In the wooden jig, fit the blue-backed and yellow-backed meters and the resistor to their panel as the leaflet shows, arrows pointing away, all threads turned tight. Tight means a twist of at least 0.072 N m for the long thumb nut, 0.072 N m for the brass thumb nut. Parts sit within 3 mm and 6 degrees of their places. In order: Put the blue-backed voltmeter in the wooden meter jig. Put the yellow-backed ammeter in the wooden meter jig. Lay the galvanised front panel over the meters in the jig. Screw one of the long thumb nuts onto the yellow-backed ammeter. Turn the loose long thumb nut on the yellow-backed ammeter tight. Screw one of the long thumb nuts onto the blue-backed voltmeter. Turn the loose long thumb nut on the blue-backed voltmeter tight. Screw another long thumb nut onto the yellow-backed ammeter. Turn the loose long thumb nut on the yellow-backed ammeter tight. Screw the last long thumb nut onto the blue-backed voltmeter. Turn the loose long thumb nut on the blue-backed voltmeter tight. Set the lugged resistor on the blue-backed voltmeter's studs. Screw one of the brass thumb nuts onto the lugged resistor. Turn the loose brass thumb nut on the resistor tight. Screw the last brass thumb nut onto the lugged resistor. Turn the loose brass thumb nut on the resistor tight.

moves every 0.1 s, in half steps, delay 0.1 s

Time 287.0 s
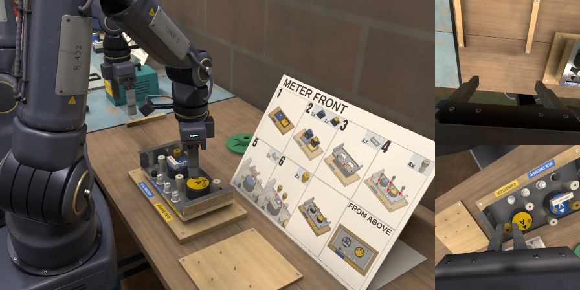C530 R486625439500600499476501597017e455512391 L436619510500600500553500415110e375513493

R467500611503404502500e519518564
R470504600502410501500e527524555
R479514568502430501500e534522538
R491522535503454499500e536520522
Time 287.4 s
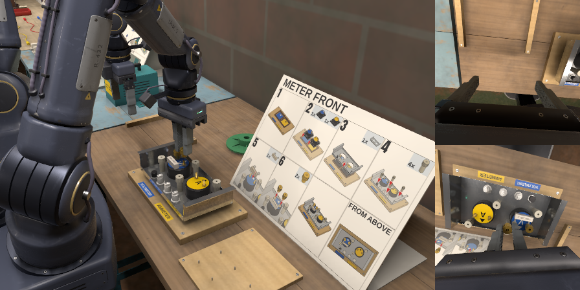C530 R479626461500600499421501561017e458515404 L436619510500600500553500415110e375513493

R496516512503478499500
R498506503
hold
hold
hold
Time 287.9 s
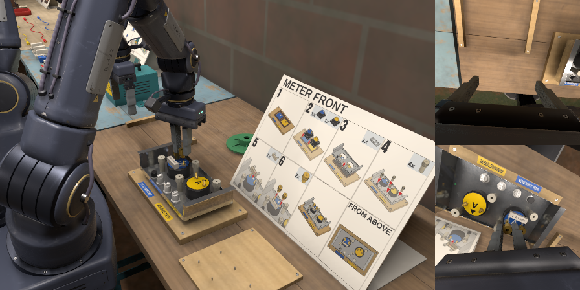C530 R479629464500600500413500550017e463518407 L436619510500600500553500415110e375513493

hold
R499500497
hold
hold
R499498497
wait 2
R499502497
R501506498e514506500
R500510500e519508501
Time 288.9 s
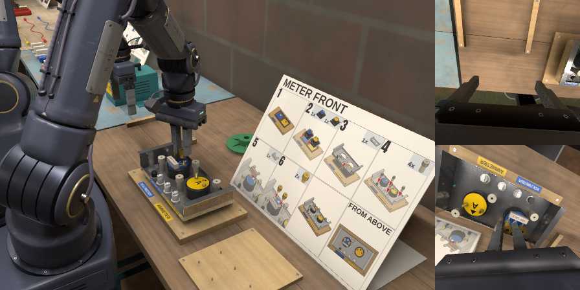C530 R479629464500600500413500550017e463518407 L436619510500600500553500415110e375513493

R500510500e516508501
R498508499e512506501
R499508497e513506499
R499508497e513506502
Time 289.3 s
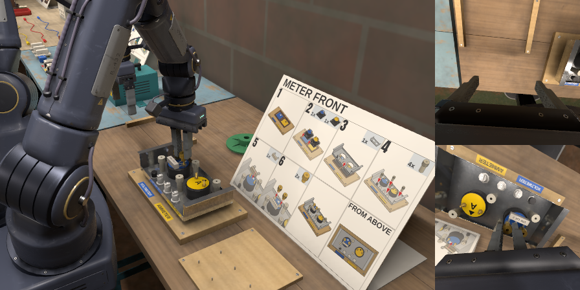C530 R479631464500600500413500550017e466519408 L436619510500600500553500415110e375513493

R499510497e513506502
R498508499
R499508497
hold
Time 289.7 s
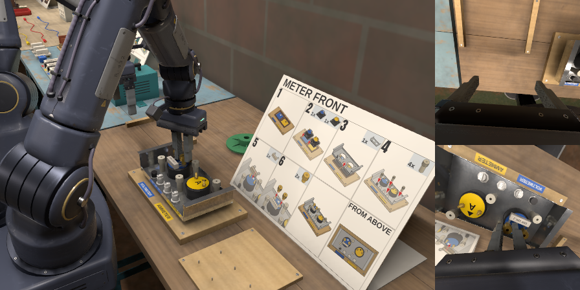C530 R479633464500600500413500550017e468521408 L436619510500600500553500415110e375513493

hold
R498498499
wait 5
R497500498500544500500
R497500498500590500500
R497500498500614500500
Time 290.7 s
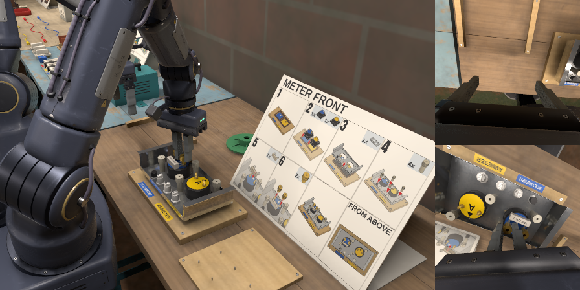C530 R479633464500600500418500558017e468520408 L436619510500600500553500415110e375513493

R497500498500614500500e462492520
R497500498500616500500
R497502498500614500500
R497502498500616500500e458498522
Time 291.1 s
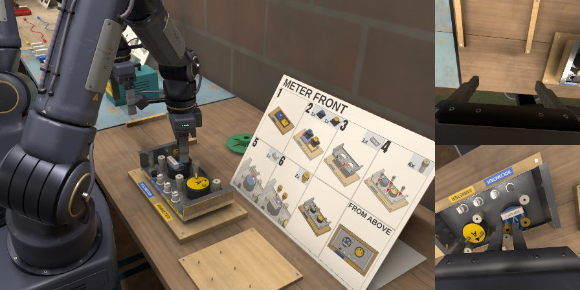C530 R479633464500600500487500599017e461519412 L436619510500600500553500415110e375513493

R497502498500618500500
R497502498500614500500
R497502498500614500500e457502526
R497502498500618500500
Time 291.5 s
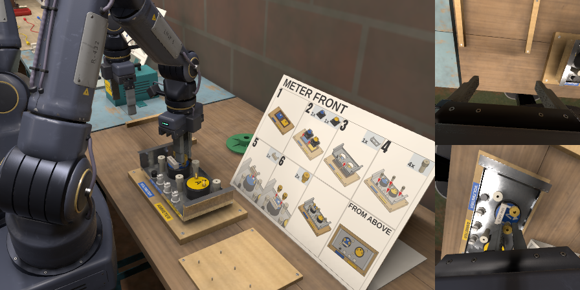C530 R479633464500600500563500578017e453519416 L436619510500600500553500415110e375513493

R497502498500616500500
R498502496500614500500e453510529
R498502496500614500500
R498502496500616500500
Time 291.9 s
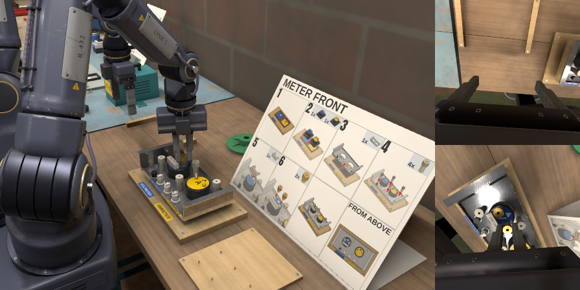C530 R479633464500600500600500506017e443519421 L436619510500600500553500415110e375513493

R498502496500616500500e450518534
R497502498500618500500
R497502498500618500500
R497502498500618500500
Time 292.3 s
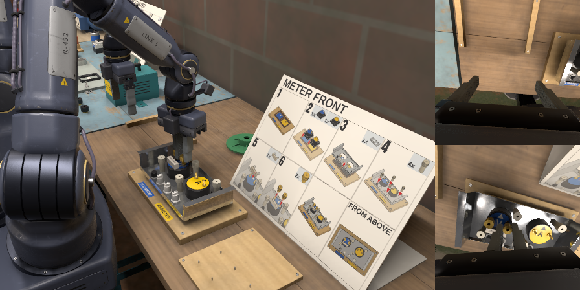C530 R479633464500600500573500431017e433523427 L436619510500600500553500415110e375513493

R497502498499614502500e452530535
R495502497499616502500
R495502497500616500500
R495502497500618500500
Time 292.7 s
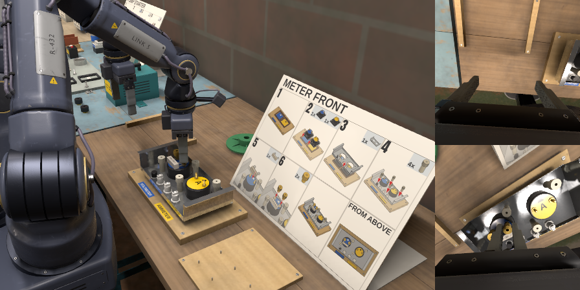C530 R479633464500600500499500400017e424528433 L436619510500600500553500415110e375513493

R495502497499618502500e457542534
R497502498499618502500
R495502497499614502500
R495502497500616500500e465544529
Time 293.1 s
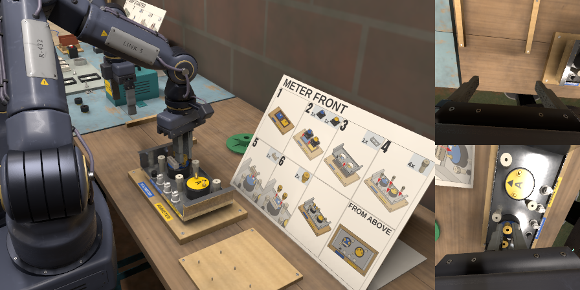C530 R479633464500600500426500433017e416536439 L436619510500600500553500415110e375513493

R495502497500606500510
R495502497499558502508
R497502498499502502500
R497502498499444502500
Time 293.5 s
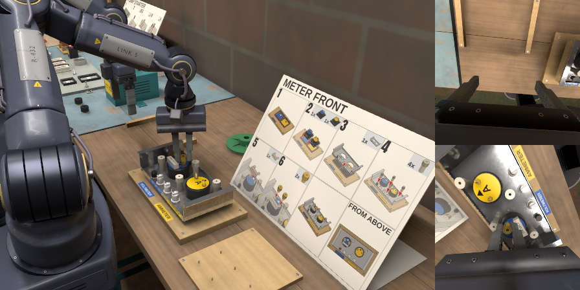C530 R479633464501600500400501494017e410542444 L436619510500600500553500415110e375513493

R497502498499406502500e521472483
R499500497502390501500
R499498497502386501500
R501498496500388500500e535462473
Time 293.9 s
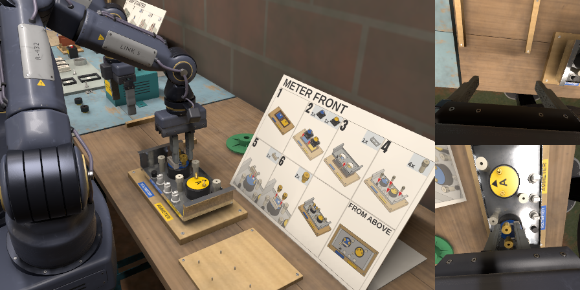C530 R479634464500600500418500442025e415537441 L436619510500600500553500415110e375513493

R499498497500388500500
R499498497500386500500e538468473
R498498499502388501500
R499498497500388500500
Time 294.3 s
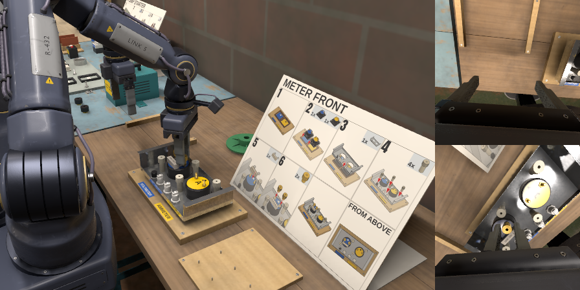C530 R479634464500600500484500401025e422529435 L436619510500600500553500415110e375513493

R499498497500390500500e541474472
R499498497500388500500
R499498497502386501500
R501498498502388501500e544482472
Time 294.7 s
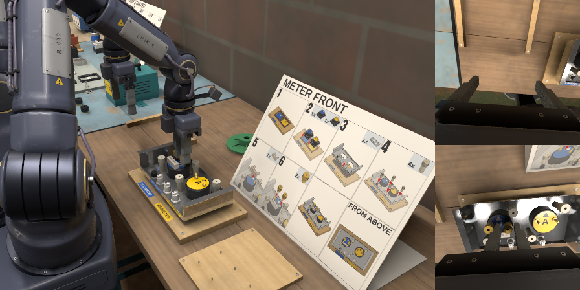C530 R479634464500600500561500420025e431524429 L436619510500600500553500415110e375513493

R499498497500388500500
R498498499501390498500
R498498499500386500500
R499500497500386500500e545492477
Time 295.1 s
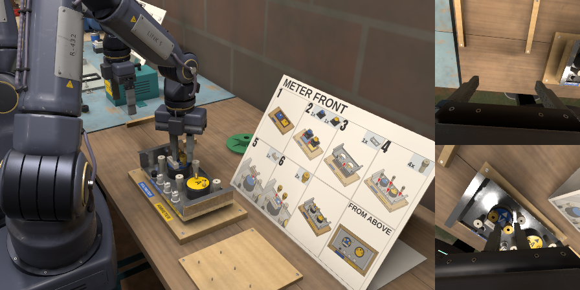C530 R479634464500600500599500488025e441520423 L436619510500600500553500415110e375513493

R499500497500388500500
R499498497502390501500
R499498497502388501500e542498478
R499498497500390500500
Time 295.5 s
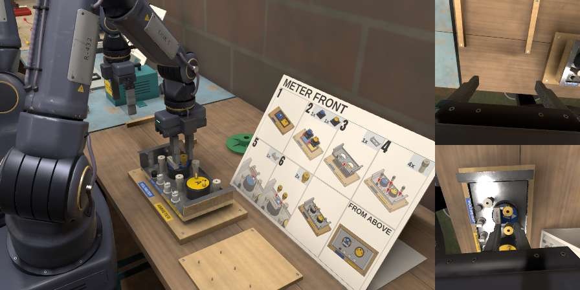C530 R479634464500600500577500564025e450519417 L436619510500600500553500415110e375513493

R498500499500388500500
R500498500500388500500
R501498498500390500500
R499498497500388500500e534504482
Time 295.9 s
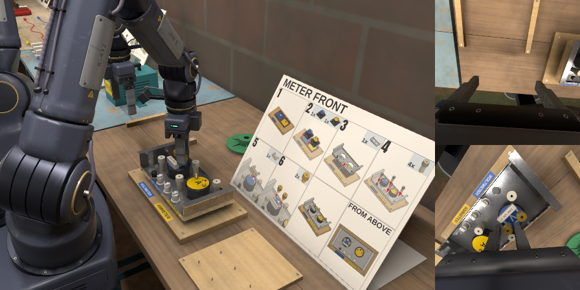C530 R479634464500600500508500600025e459519413 L436619510500600500553500415110e375513493

R499498497502386501500
R498498499502390501500
R499500497502396501475
R499500497500428500500e518506491
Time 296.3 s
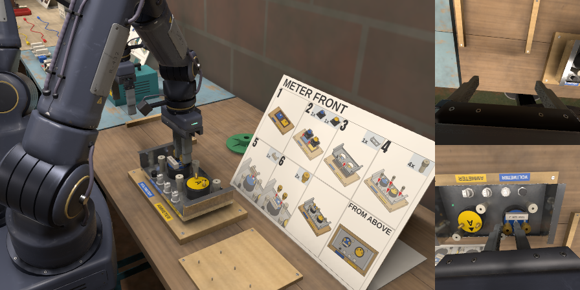C530 R479633464500600500435500576025e466520409 L436619510500600500553500415110e375513493

R499500497500464500500
hold
R498498499
hold
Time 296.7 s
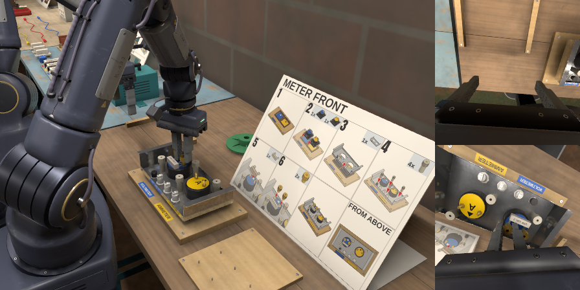C530 R479634464500600500413500549017e469521408 L436619510500600500553500415110e375513493

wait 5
R497498501
hold
hold
R497498501500546500500
R496498499500590500500
R496498499500616500500e462490520
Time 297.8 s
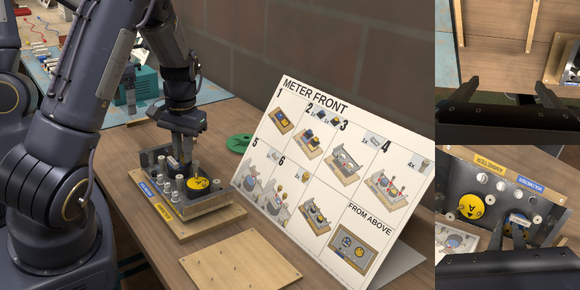C530 R479634464500600500418500558017e468521408 L436619510500600500553500415110e375513493

R497500501500618500500
R498500499500616500500
R497500498500616500500e459496520
R497500498500616500500
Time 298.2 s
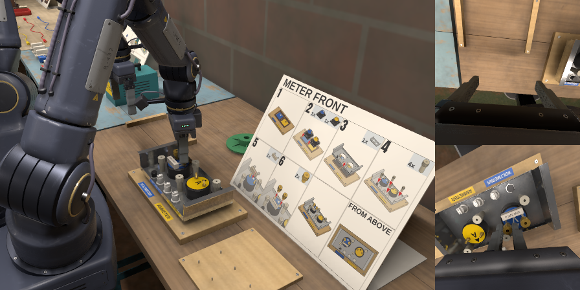C530 R479634464500600500486500599017e461519412 L436619510500600500553500415110e375513493

R497500498498616499500
R497500498500616500500e456500525
R497500498500618500500
R497500498499616502500
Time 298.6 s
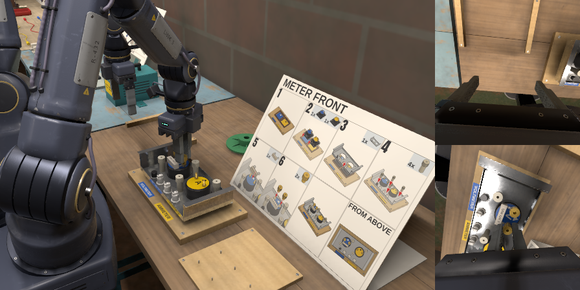C530 R479634464500600500563500577017e452518416 L436619510500600500553500415110e375513493

R498500496499614502500
R495500497499614502500e451510529
R495500497499614502500
R495500497499614502500
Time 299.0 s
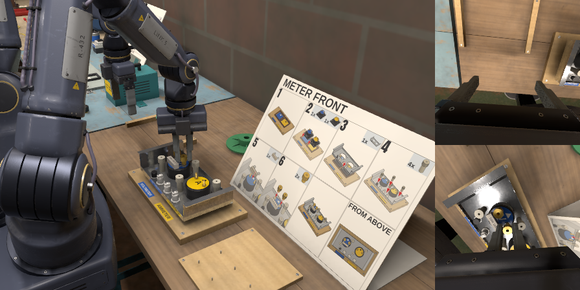C530 R479634464500600501600500505017e443520421 L436619510500600500553500415110e375513493

R495500497499616502500
R493500495499614502500e450520534
R493500495499614502500e449524535
R493502495499614502500e452528535
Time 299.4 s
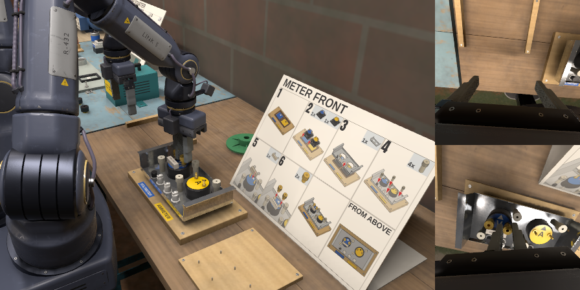C530 R479634464501600501565500424017e430524429 L436619510500600500553500415110e375513493

R492502497499616502500e456530533
R494502498499618502500e455534534
R494502498499616502500
R494502498499614502500
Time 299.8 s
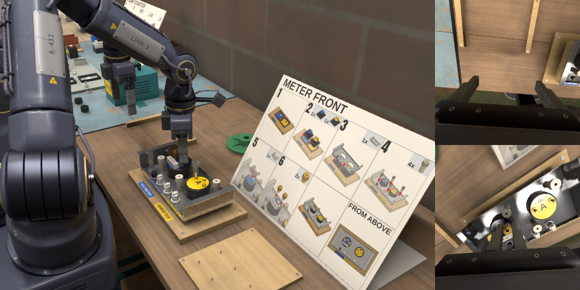C530 R480634464501600500488500401017e421530435 L436619510500600500553500415110e375513493

R494502498499616502500e461540532
R493502500499618502500
R493502500499616502500e461546532
R493502500500616500500
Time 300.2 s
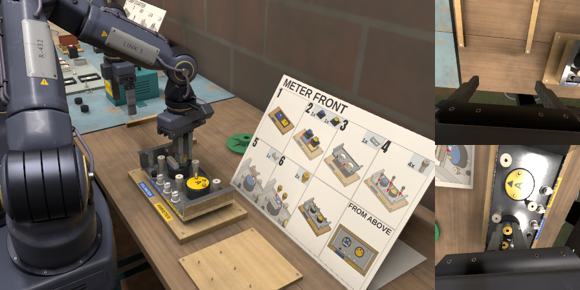C530 R479634464500600500419500441017e414538441 L436619510500600500553500415110e375513493

R493502500502608501510
R494502501502558501508
R494502501502500501500e498504503
R494502501500442500500e510486492
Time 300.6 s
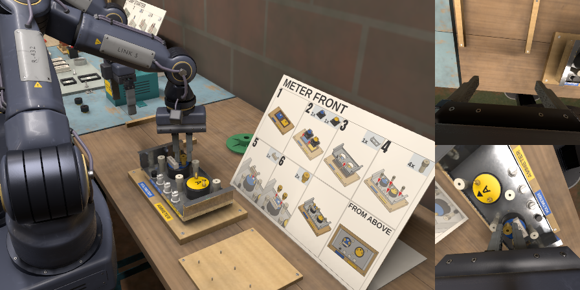C530 R479634464501600500400501495017e411542444 L436619510500600500553500415110e375513493

R499500497500406500500
R501498496500390500500e533460477
R501498496500388500500
R499498497500386500500
